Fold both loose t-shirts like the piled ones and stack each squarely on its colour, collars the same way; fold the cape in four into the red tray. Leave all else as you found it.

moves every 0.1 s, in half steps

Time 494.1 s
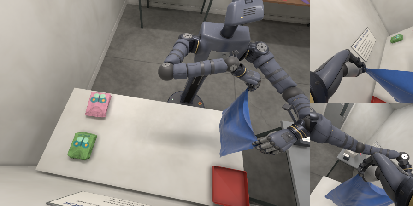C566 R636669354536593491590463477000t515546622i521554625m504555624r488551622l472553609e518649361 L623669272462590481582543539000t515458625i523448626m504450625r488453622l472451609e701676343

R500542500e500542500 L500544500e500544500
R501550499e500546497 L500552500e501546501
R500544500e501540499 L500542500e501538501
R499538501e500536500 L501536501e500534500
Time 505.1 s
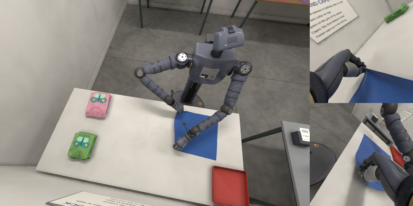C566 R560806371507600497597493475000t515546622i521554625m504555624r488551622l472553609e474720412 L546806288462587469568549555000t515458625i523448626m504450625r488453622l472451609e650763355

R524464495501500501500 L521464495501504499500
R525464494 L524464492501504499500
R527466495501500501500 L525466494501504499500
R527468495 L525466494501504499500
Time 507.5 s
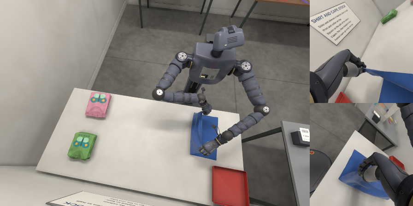C566 R608779360489599503596511475000t515546622i521554625m504555624r488551622l472553609e510716363 L592778277467590472581542540000t515458625i523448626m504450625r488453622l472451609e693730342

R542508490500500506500e554498472 L539510490496502499500
R542510490500500506500e552498474 L539512493496504499500
R542514490502500504500 L541514492
R542516490502500504500 L538516492497502497500
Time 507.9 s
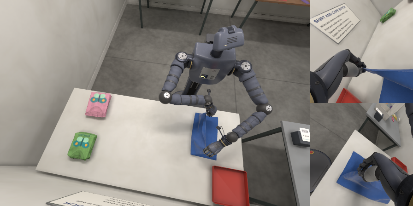C566 R617781358485599504596516475000t515546622i521554625m504555624r488551622l472553609e522716357 L601781275467590470583542537000t515458625i523448626m504450625r488453622l472451609e699731344

R542518490500500506500 L538518492497502497500
R542520490500500506500 L538520492496504499500
R542524490502500504500 L541524492496504499500
R541528492502500504500 L541528492496502499500
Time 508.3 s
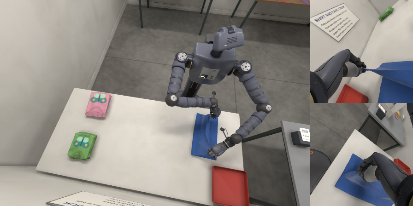C566 R626786356481598505595520475000t515546622i521554625m504555624r488551622l472553609e534719354 L609785273468589468584542534000t515458625i523448626m504450625r488453622l472451609e702736348

R541530492500500506500 L538530492496502499500
R541530489500500506500 L538532492496502499500
R532524492502500504500 L530524495497502497500
R514512497 L514512497
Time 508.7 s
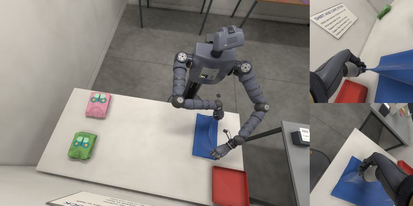C566 R634792354476597506594524476000t515546622i521554625m504555624r488551622l472553609e544722352 L617792272468589466585542532000t515458625i523448626m504450625r488453622l472451609e704743352

L501502499
hold
hold
R501500501
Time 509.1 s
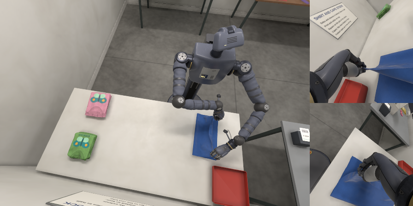C566 R634792354477597506594524476000t515546622i521554625m504555624r488551622l472553609e544723352 L617792272469589466585542532000t515458625i523448626m504450625r488453622l472451609e704743352

hold
R501500501
R501500501
hold
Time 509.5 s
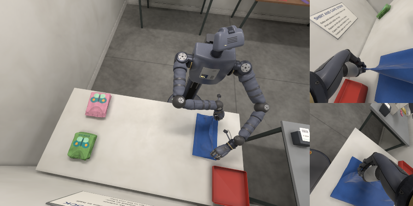C566 R635792354477597506594524476000t515546622i521554625m504555624r488551622l472553609e545723352 L617792271469589466585542532000t515458625i523448626m504450625r488453622l472451609e704743352

hold
R510504504500500503500 L507504496
R520510508e523518502 L514508491
R523512508e521524504 L518512490
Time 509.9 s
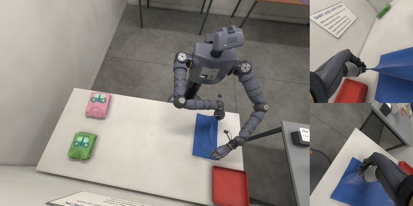C566 R637793355475597506594525476000t515546622i521554625m504555624r488551622l472553609e547724352 L619793271469589466585542532000t515458625i523448626m504450625r488453622l472451609e704744352

R520512505500500503500e520526505 L518512492
R517512502e520526505 L515514495
R517512499500500503500e521528506 L514512494497500500500
R518514498e519526507 L514514494
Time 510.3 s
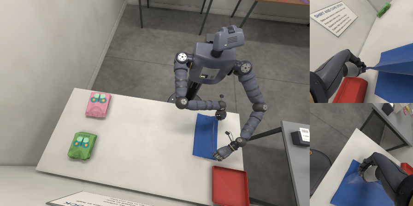C566 R641796355474596506593527476000t515546622i521554625m504555624r488551622l472553609e552730354 L622796269469589466585542532000t515458625i523448626m504450625r488453622l472451609e703746354

R517516497500500503500e519524507 L515516495499500499500
R516516498e520524508 L515516495499498499500
R516516498501500501500e519526509 L514516497
R514518497500500503500e519526509 L513516498499500499500
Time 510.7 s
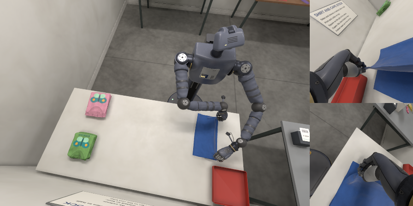C566 R645799355472596507593529476000t515546622i521554625m504555624r488551622l472553609e556735355 L626799268469588465585542532000t515458625i523448626m504450625r488453622l472451609e703748355

R514520497500500503500e520526511 L514518500499500499500
R515518495e520524511 L514520500497498500500
R513518495500500503500e517522511 L513518501
R507512498 L507510501
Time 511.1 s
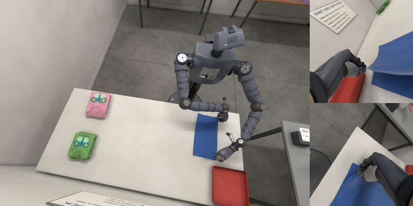C566 R647804354470595507592531476000t515546622i521554625m504555624r488551622l472553609e560741358 L628803268470588463585542532000t515458625i523448626m504450625r488453622l472451609e703751357

L503504500
hold
hold
hold
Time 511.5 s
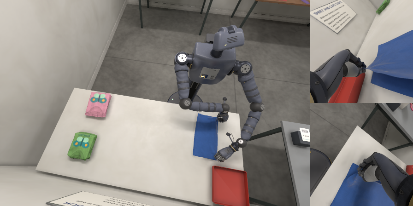C566 R648804354470595507592531476000t515546622i521554625m504555624r488551622l472553609e561741358 L629804268470588463585542532000t515458625i523448626m504450625r488453622l472451609e703751357

hold
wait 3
R503508500 L504508498
R506518500501500501500e509522511 L508518497499500501500
R507524501e513530515 L510524498
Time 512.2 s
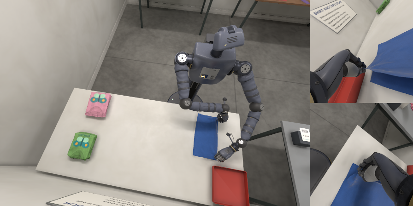C566 R648806353469595508592532476000t515546622i521554625m504555624r488551622l472553609e561743359 L630805267470588463585543532000t515458625i523448626m504450625r488453622l472451609e702753357

R508522500500500503500e513528515 L510522498499500501500
R508522500e515524514 L508522497499500501500
R507522501500500503500e513524515 L508522497500500503500
R507522501e513522515 L510524498500500503500
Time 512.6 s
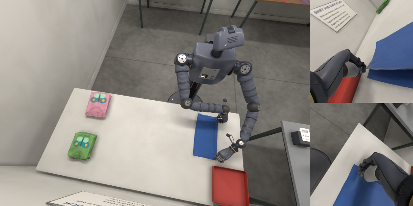C566 R650811353467594508591534476000t515546622i521554625m504555624r488551622l472553609e564749362 L632810267468587463584544531000t515458625i523448626m504450625r488453622l472451609e699756358

R506520500501500501500e513520512 L511520497499500501500
R503512500 L507512498
R501504499
hold
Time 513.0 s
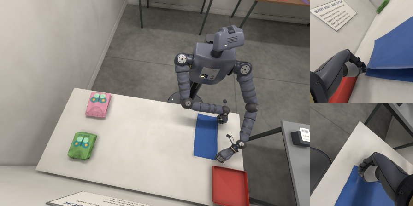C566 R651814353467594508591534476000t515546622i521554625m504555624r488551622l472553609e566751364 L633813266468587462584545531000t515458625i523448626m504450625r488453622l472451609e698758359

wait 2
L500500500
R499500501
Lt501483494
R501500501t501502499i500497499m500499500r500502500l500501500e503508506 Lt501489496i497507497m500501499r500497500l500497500
Rt500494501i500502500m500503501r499506500l500506500e505512510 L501500501t500497498i498502498m500498499r500494500l500496499
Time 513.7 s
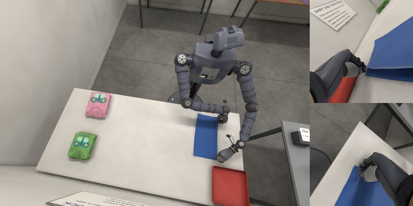C566 R651814354467594509591534476000t515545622i521554625m504555624r488552622l472554609e566752364 L633813266468587462584545531000t515458625i522447626m504450625r488452622l472450609e698758359

R503502503t500489502i500505500m500505501r500509500l501506500 Lt500507499i499493499m500491500r500490500l500488500
Rt500488502i500506500m500506501r500509500l500508500 L503500500t501504499i499498499m500496500r500494500l500493500
R501502501t500490502i500506501m500505501r500507500l500507500 L503500500t501512499i499491499m500489500r500491500l500491500
R503500500t500493501i500505501m500505500r500505500l500507500 L503500500t500506500i500496500m500496500r500495500
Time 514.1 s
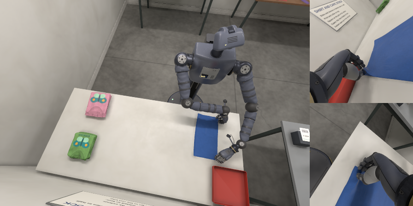C566 R651814354467594508591534476013t515533624i521561625m504561625r488562621l472563609e567753365 L634814266468587462584545531009t515465624i521442625m504441625r488442622l472440609e698758359

R503500503t500495500i500505500m500504500r500504500l500506500 Lt500508500i500492500m500492500r500491500l500492500
R504500504t500496500i500504500m500504500r500503500e504512507 L504500501l500493500
R507500504t500497500i500503500m500503500r500503500l500503500 L507498501t500505500i500495500m500495500r500494500l500494500
R510498504t500496500i500504500m500504500r500504500l500503500 L511494502t500504500i500496500m500496500r500496500l500495500
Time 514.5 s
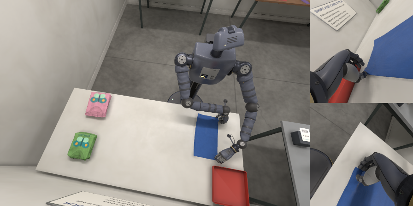C566 R653814354467594509591534476022t515528624i521565625m504566625r488566621l472568609e568754366 L635813266468587462584545531021t515471624i521435625m504435625r488434622l472432609e699758360

R511496505r500503500 L513492501i500497500r500497500
R513496507t500496500i500503500m500503500r500503500l500503500 L514494502t500504500i500496500m500497500r500497500l500496500
R511496505i500502500 L513494501l500498500
R511496505 L513494501m500498500
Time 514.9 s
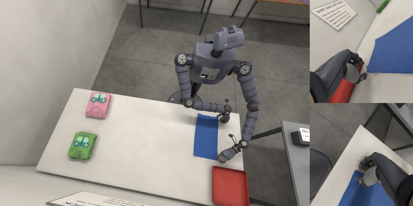C566 R655813356467594508591534476029t515524624i521569625m504569625r488569622l472571609e570754367 L638812267468587462584545531029t515475624i521431625m504431625r487431622l472428609e701758360

Re508478488 Lr500499500
Re504460476
Re502452472
Rt500499500i500502500m500502500r500502500l500502500e504454476 Lt500502500i500499500m500499500r500498500l500498500
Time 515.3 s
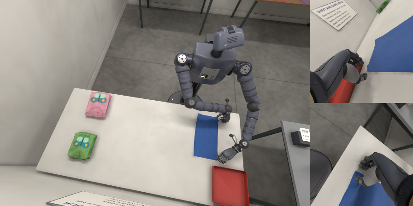C566 R656813356467594508591534476030t515524624i521569625m504569625r488570622l472571609e571747363 L638812267468587462584545531030t515476624i521430625m504430625r487430622l472428609e701757361

R503498503 L506498500
R509496505t500498500m500502500r500502500l500502500 L510494501i500498500m500498500l500498500
R507488507499502499500e500508503 L513486507503500500500
R502478504498506496500t500498500i500501500m500501500r500501500l500502500e487512502 L509478511506498497500t500501500m500498500r500499500l500499500
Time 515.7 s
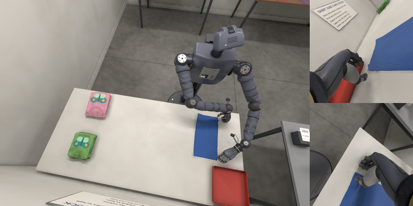C566 R657811357468594508591533475033t515522624i521571625m504571625r488572622l472573609e572744361 L641810268468587463584544532034t515477624i521429625m504429625r487428622l472426609e703756361

R494474503498506493500r500501500e477512501 L507474513507498496500i500499500m500499500
R494472503497506492500i500502500m500502500r500501500e477510501 L507472513507498496500t500502500i500499500m500499500r500498500l500498500
R494474503497506492500r500501500e477510501 L506472514507498496500r500499500
R496474504498506493500t501499500r500501500l500501500e482512502 L506472514507498496500i500499500m500499500r500499500
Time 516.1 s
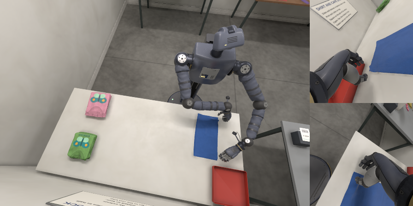C566 R656806357474596508591527470036t514522624i521573625m504573625r487573622l472575609e567747362 L642804271472590467585540535036t515479624i521428625m504427625r487427622l472425609e710751361

R496474504498508493500r500501500e483512503 L509474514508498497500
R497474503497508494500t500498500i500501500m500501500r500502500l500502500e485512505 L507472513508498497500t500501500i500499500m500499500r500499500l500499500
R496474502497506494500r500501500e486508503 L507472513507498496500i500499500m500499500
R496474504498506493500t500499500 L507472513506498497500
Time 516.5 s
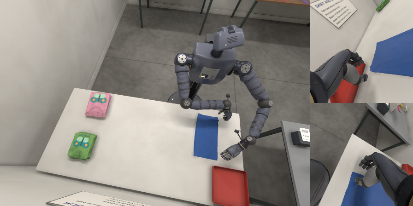C566 R656800358479597507591522465039t515520624i521574625m504574625r487575622l472577610e564749362 L644798274475593472585535539038t515480624i521426625m504426625r487426622l472424609e715744361

R497482503 L506482508504498498500e516474498
L502494504e507486496
Le501496499
hold
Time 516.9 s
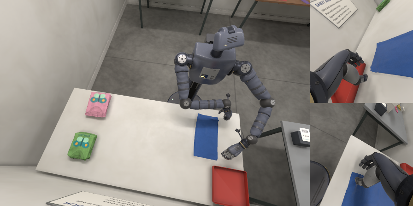C566 R656799358480598508591521464039t515520624i521574625m504574625r487574622l472577610e563749362 L645797274475593473585534540038t514480624i521426625m504426625r487426622l472424609e717741361

R497498500
R477498504497506497500 L503496517501498499500
R452496507496516493500t500499500 L508492538504494498500t501501501r500499500l500499500
R440496512494520492500 L511490549506494497500
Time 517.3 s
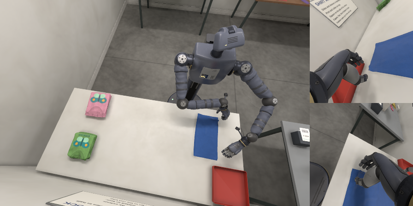C566 R649798359484598507588517457039t515520624i521574625m504574625r487574622l472577610e557750362 L646796280477594474584533543039t515481624i521426625m504426625r487425622l472423609e720739363

R440496512496520493500 L509490552506494497500
R442496509496520493500 L507492551507494498500
R444498507496520493500i500501500m500501500r500501500 L510496551507494498500i500499500m500499500
R448498509496520493500 L509496549504494498500
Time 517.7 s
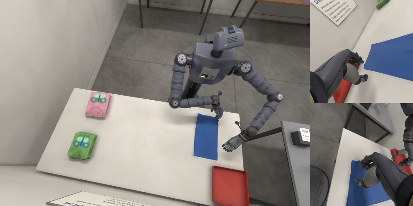C566 R637797361491599505582511443040t515519624i521574625m504574625r487575622l472577609e543754365 L648795291480595477583529548040t515481625i521426625m504426625r487425622l472423609e727733368

R451498509496520493500e448510517 L507496551504492498500
R455500507494520492500e452508518 L506498552507492498500
R458500504493518493500l500501500e457512520 L506498552507494498500t500501500
R463500504494518495500e462514522 L506498549507494498500
